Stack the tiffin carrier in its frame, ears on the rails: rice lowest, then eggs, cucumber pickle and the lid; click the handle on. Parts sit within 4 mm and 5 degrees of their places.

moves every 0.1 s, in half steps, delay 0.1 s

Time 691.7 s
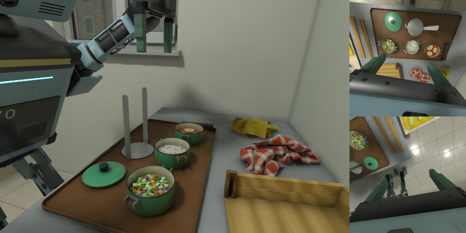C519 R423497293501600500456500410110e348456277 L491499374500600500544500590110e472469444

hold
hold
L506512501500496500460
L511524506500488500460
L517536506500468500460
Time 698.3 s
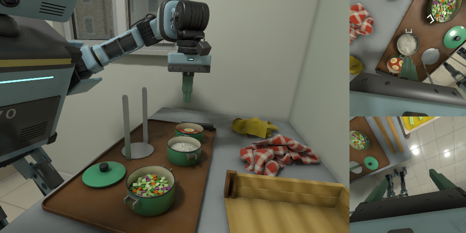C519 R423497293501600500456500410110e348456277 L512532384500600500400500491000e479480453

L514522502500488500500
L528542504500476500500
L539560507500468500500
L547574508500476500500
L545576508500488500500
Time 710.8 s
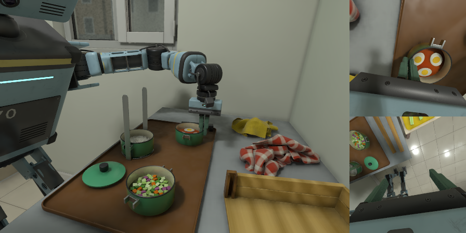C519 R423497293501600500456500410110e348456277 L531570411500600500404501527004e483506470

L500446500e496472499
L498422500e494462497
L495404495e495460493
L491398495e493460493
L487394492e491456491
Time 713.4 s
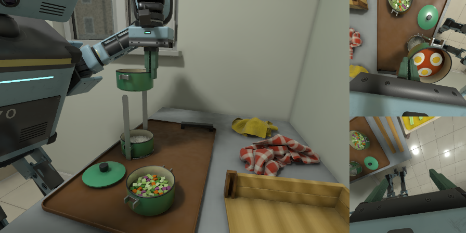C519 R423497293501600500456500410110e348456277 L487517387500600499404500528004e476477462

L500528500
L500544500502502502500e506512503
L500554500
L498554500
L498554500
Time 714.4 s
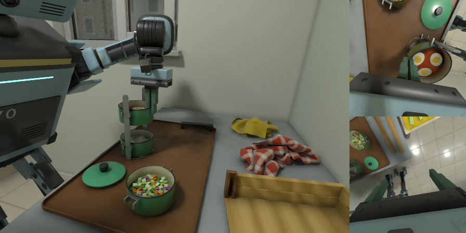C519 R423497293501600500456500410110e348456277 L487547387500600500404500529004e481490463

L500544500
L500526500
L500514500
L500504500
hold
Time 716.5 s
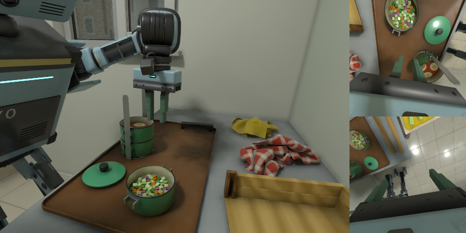C519 R423497293500600500456500410110e348455277 L494542362499600501409499540026e482489435

L528530399498512498500
L527530403498512498500
L527534407500512498500
L523536420500510498500
L516536446
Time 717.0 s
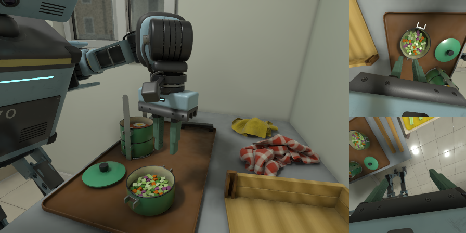C519 R423497293501600500456500410110e348455277 L501550337500600501414499551026e474498406

L510532469498502500500
L506524487
L503514496
L502508500
L502506500
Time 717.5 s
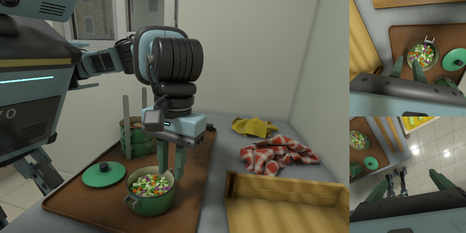C519 R423497293501600500456500410110e348455277 L503557331500600500415500552026e472503401

hold
hold
hold
L500512502500500498500
L500526502
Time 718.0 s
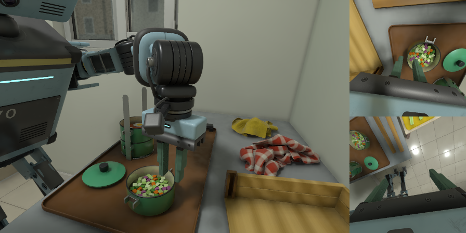C519 R423497293501600500456500410110e348455277 L503558331500600500415500552026e472503401

L502544502
L502554500
L500546500
L500528498
L500514500
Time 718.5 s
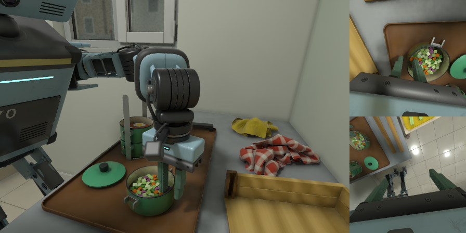C519 R423497293501600500456500410110e348455277 L503569331501600500415500552026e473509401

hold
hold
L500498500500500500474
hold
hold
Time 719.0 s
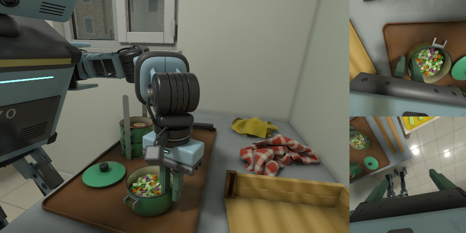C519 R423497293501600500456500410110e348455277 L503570331501600500415500552004e473509402

hold
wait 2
L500488500
L500470500
L500440502
L497416504500498500500e492452501
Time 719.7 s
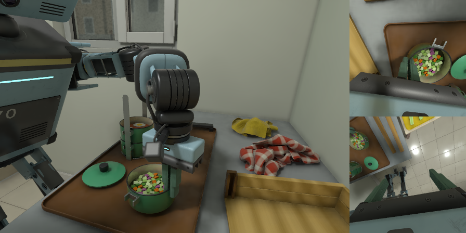C519 R423497293501600500456500410110e348455277 L503565331501600500415501552004e473506402

L497398506500494500500e489442507
L496392512500492502500
L495392520500490502500
L492394527502490500500
L489396539502490500500
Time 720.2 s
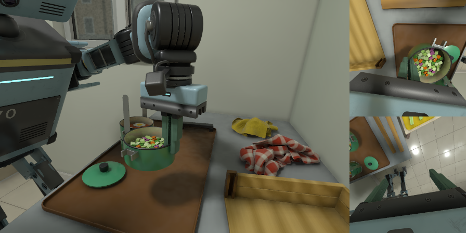C519 R423497293501600500456500410110e348456277 L502538334501600499411501546004e471491405

L485402550500490502500
L483412564500490502500
L480426576500492500500
L476442590502492502500e513456595
L473458597502490502500
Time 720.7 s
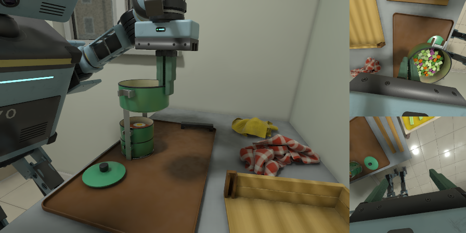C519 R423497293501600500456500410110e348456277 L497515351501600499408502539004e474477425

L472472603502490502500
L472482603500492502500
L472492603500492502500
L472502601502490502500
L477518578
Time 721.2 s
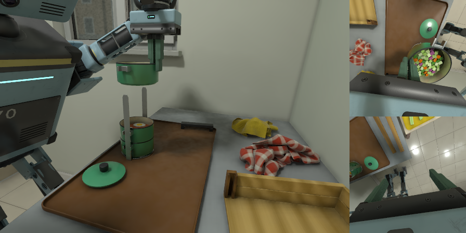C519 R423497293501600500456500410110e348456277 L490510378501600499405502531004e476475454

L485532550e501514555
L493530523502498502500e502512527
L497518506e501504506
L500510500
L500504500
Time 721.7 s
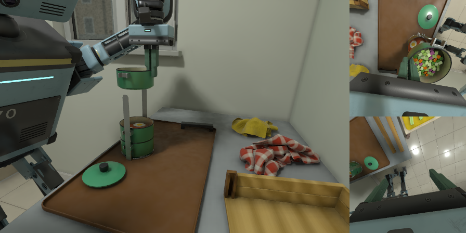C519 R423497293501600500456500410110e348456277 L487516387501600500404501528004e476477461

hold
L500500500
hold
hold
L500510500500500502500
L500524500
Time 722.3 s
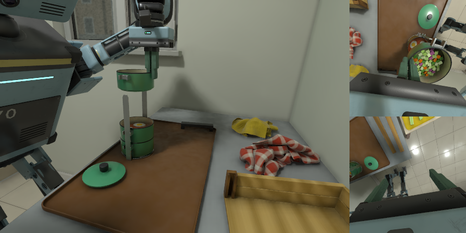C519 R423497293501600500456500410110e348456277 L487517387501600500404501528004e476478462

L500542500500498502500
L498552500502496502500
L498552500
L500548500500500502500
L500556502e507520507
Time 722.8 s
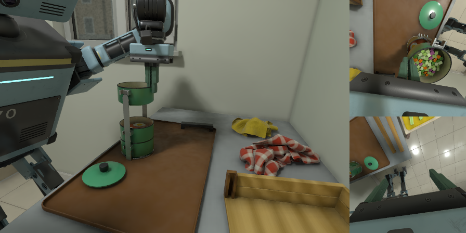C519 R423497293501600500456500410110e348456277 L487529387499600501404499526004e479484463

L500566502e507520507
L500556500
L500538500
L500524500
L500514500
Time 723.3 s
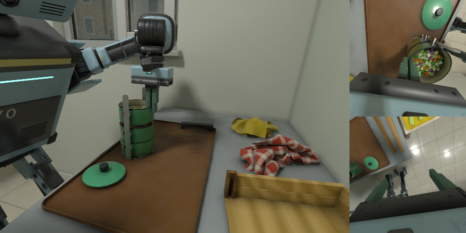C519 R423497293501600500456500410110e348455277 L487543387499600500404500527004e481488464

hold
hold
L500502500500500500514
hold
hold
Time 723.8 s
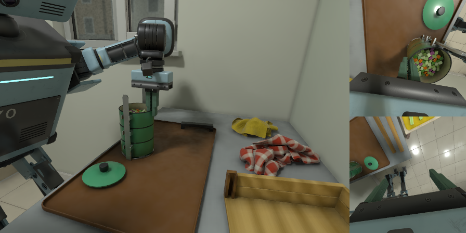C519 R423497293501600500456500410110e348455277 L487545387500600500404500527017e481489464

hold
L498498500500500500508
L498486500
L500470500
L498444498500496500500
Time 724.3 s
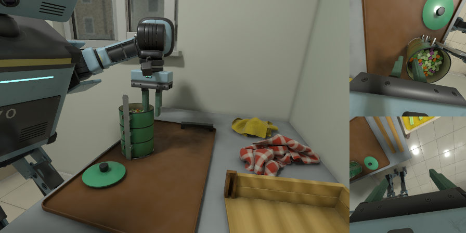C519 R423497293501600500456500410110e348455277 L487543387500600500404500527026e480488464

L495422493500490500500
L481412479500480500500e483452475
L467412463502470500520e479444461
L449432447502464500500e488460444
L435458433500462500500e493476430
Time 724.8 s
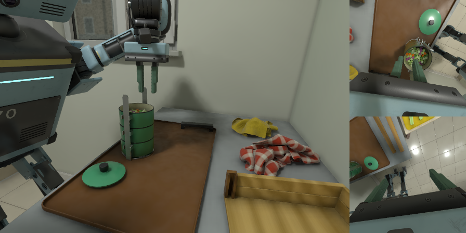C519 R423497293501600500456500410110e348456277 L482522382500600500400500509036e477477456

L428490423500462500500
L429514426500464500500e494492425
L437544433500464500500e504512430
L449572447500462500500
L463592463500462502500
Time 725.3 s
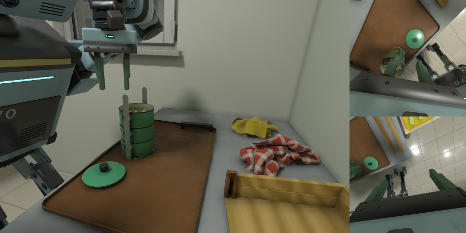C519 R423497293501600500456500410110e348455277 L464525362500600500403500475046e476476436

L473602474500464502500
L484604484498466500500
L491600491498468500500
L495586495500478500500
L498564498500488500500e504518486
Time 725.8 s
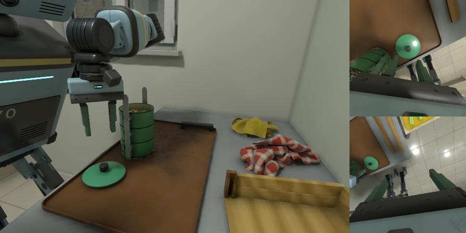C519 R423497293501600500456500410110e348455277 L459552357499600500416499446046e479486429

L500540500e503512494
L500522500e502508498
L500510500
L500504500
hold
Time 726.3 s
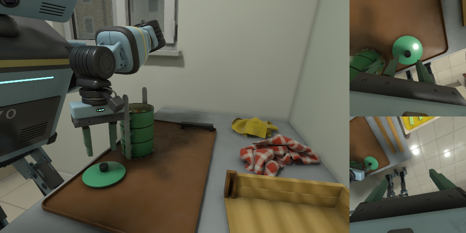C519 R423497293501600500456500410110e348456277 L459560357500600500418500443046e480488428

hold
hold
L500512500
L502528500
L502546502500500498500
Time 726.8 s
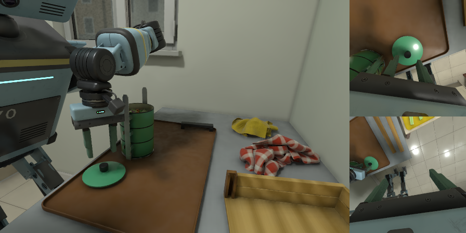C519 R423497293501600500456500410110e348456277 L459563357500600500418500443046e480489428

L500556500
L500546500
L500530500
hold
L500504500
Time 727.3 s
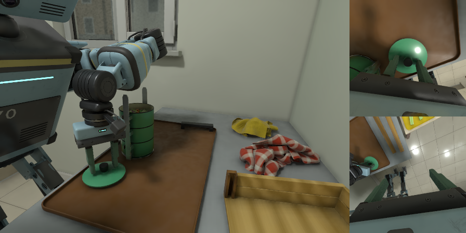C519 R423497293501600500456500410110e348456277 L459573357501600500418500443046e481494426

hold
L500500500500500500460
L500500500500500500460
L500500500500500500460
L500500500500500500468
hold
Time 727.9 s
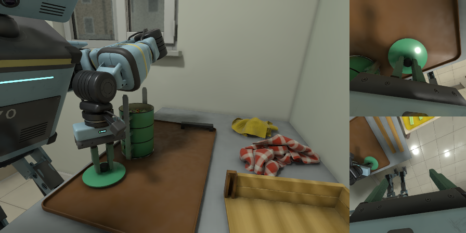C519 R423497293501600500456500410110e348456277 L459573357501600500418500443021e481494426

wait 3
L500488500
L500472500
L500448500
L500426500
L500408500e486450516
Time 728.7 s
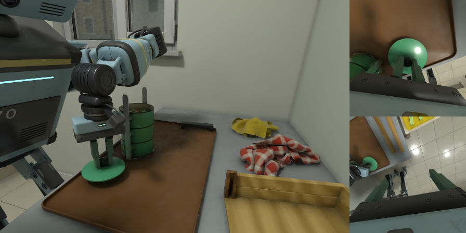C519 R423497293501600500456500410110e348456277 L459565357501600500418500443021e480489428

L500398500
L500394500
L500396500
L501398504
L503396506
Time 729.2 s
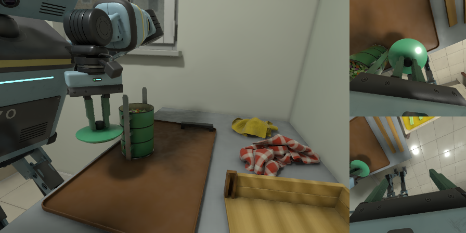C519 R423497293501600500456500410110e348456277 L459538357500600499418500443021e476477432

L510398517e493480519
L516404530
L525420552
L533438569
L539464584
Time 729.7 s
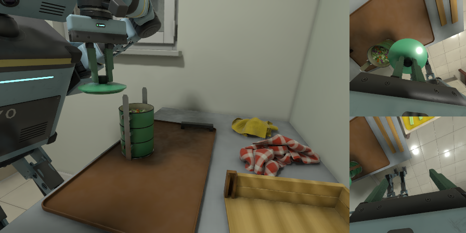C519 R423497293501600500456500410110e348455277 L463513366500600499418500443021e474472443

L544490591
L544514589e508524588
L540530580e505528581
L527538554
L514540530
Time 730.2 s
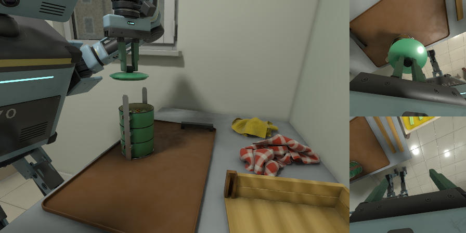C519 R423497293501600500456500410110e348456277 L473514389500600499418500443021e476478464

L505530511
L502516502
L500508500
L500506500
hold
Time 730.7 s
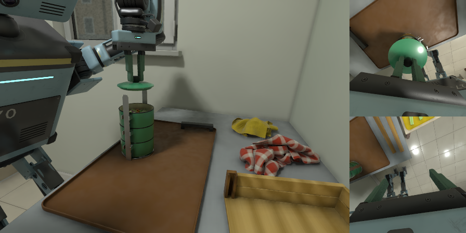C519 R423497293501600500456500410110e348455277 L474520391500600500418500443021e477481466

hold
hold
L500512500
L500528500
L500550498
